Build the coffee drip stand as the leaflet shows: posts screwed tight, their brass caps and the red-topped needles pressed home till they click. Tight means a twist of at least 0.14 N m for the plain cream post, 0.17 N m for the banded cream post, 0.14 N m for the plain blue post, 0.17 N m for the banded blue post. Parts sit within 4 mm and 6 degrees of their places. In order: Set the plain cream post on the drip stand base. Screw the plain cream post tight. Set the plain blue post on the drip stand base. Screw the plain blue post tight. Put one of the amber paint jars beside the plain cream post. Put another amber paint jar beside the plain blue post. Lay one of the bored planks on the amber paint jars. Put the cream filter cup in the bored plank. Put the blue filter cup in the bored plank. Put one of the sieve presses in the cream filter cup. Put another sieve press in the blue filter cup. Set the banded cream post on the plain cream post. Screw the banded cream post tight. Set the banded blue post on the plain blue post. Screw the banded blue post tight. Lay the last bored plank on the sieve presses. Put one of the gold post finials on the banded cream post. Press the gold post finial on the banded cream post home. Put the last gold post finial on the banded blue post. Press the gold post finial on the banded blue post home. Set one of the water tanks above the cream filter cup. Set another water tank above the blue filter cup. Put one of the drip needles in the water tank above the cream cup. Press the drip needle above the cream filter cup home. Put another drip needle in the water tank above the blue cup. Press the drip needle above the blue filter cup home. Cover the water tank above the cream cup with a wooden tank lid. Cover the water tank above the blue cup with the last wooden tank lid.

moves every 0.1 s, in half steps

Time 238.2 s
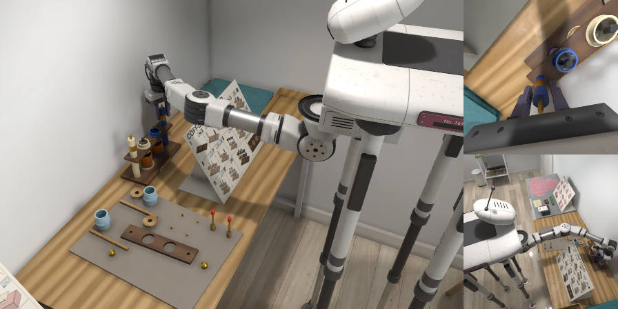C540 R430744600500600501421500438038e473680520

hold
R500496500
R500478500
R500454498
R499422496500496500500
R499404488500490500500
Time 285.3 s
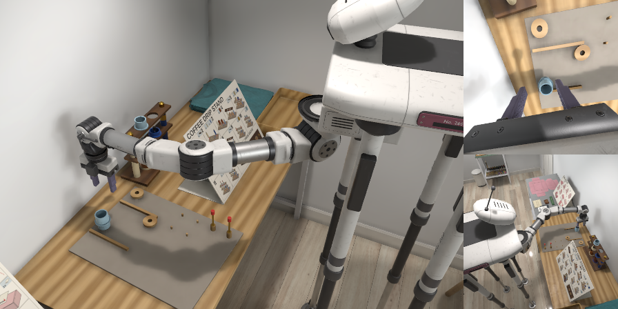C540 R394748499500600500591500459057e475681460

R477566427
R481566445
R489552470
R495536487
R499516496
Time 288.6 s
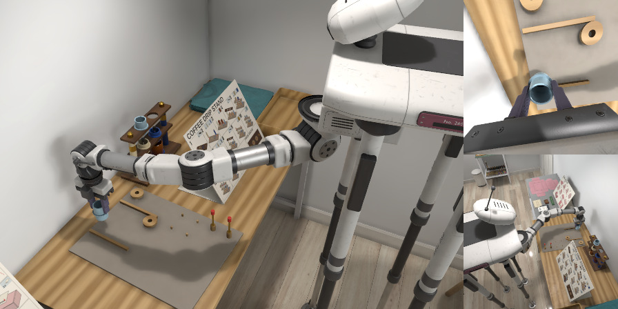C540 R391757490500600500591500459041e475687458

R506388519
R512392532
R514396544
R519406557
R524416568
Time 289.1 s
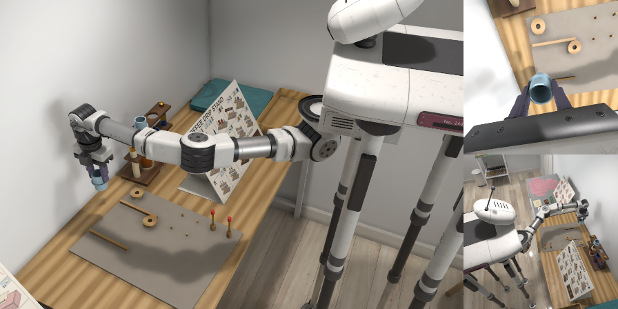C540 R394730499500600500591500459041e476673460

R530432584
R532446593
R534460601
R536470604
R536474604
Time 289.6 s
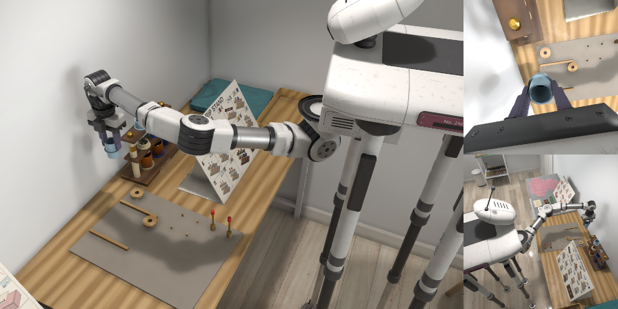C540 R401718520500600500591500459041e474665468

R536472604
R534472605
R536472604
R536472604
R536472604
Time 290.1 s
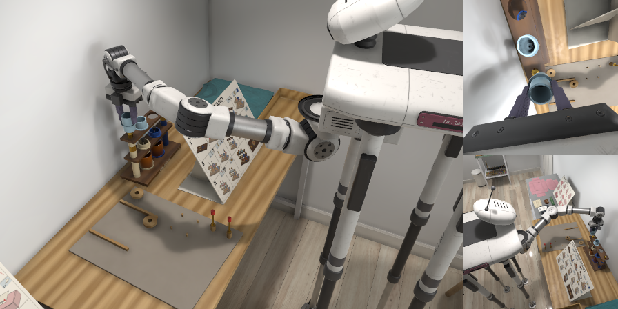C540 R410711546500600500591500459041e472662483

R534474605
R535480607500498500500
R535490607
R536506603
R530530584
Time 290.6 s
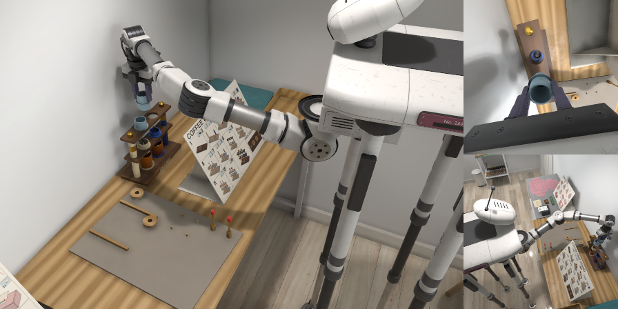C540 R420707576500600500592500460041e473661503

R520548561
R510548533
R505536513
hold
R500506498
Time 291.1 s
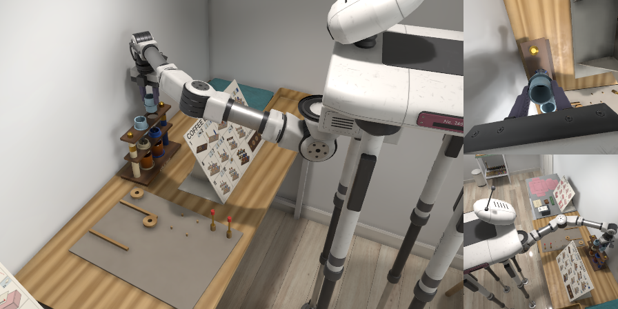C540 R423716584500600500592500460041e472665509

hold
hold
hold
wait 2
R502516500
R502530501
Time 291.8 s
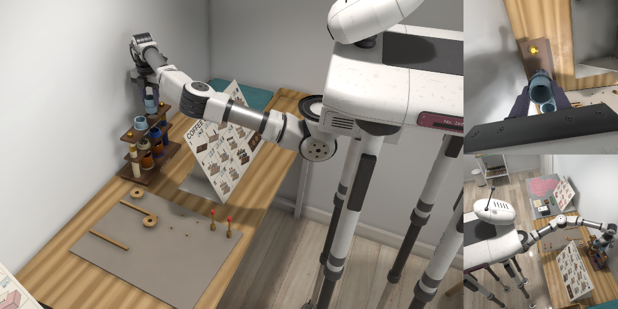C540 R423718584500600500592500460041e472666508

R502536500e498508492
R500528500
R500530500
R500534502
R500534502
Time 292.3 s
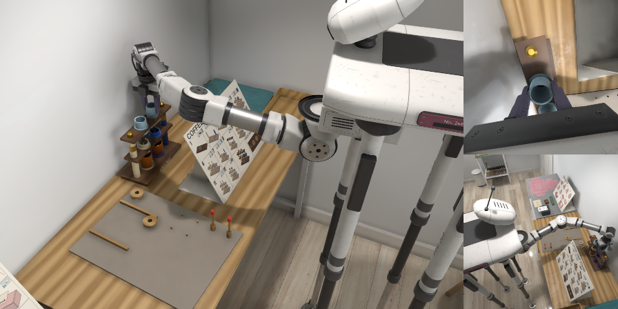C540 R423726584500600500592500460041e472669507

R500526500
R500514500
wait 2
R500502500500500500510
R500502500500500500509
hold
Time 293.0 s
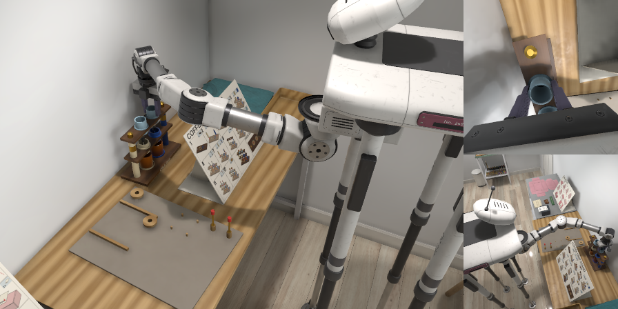C540 R423729584500600501592500460041e471670507

hold
hold
hold
R502488500
R500466500
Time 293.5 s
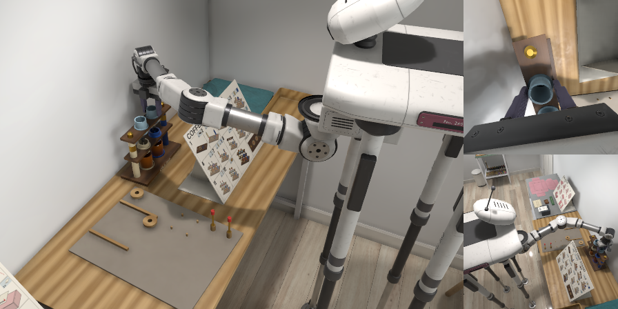C540 R423729584500600500592500460050e471670507

R502446489
R504438474
R512450444
R517470414
R522492390500500500496
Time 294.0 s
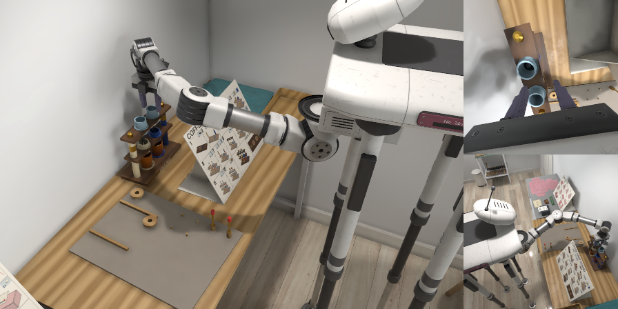C540 R426717571499600500592501460050e472663496

R526504383
R530512382
R533516384500498498500
R537518385
R542520388500500498496
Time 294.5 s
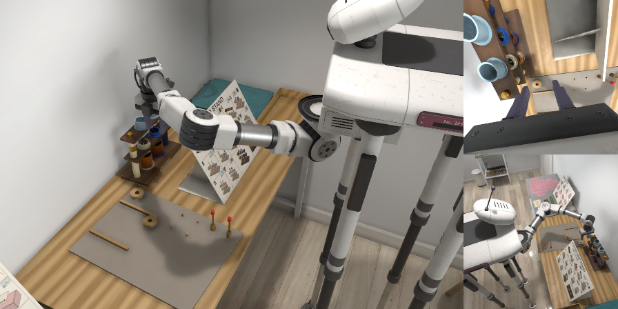C540 R434720542499600501592501461042e477660465

R546522389500500498500
R549522392
R551524394500498498496
R556524397
R559526398
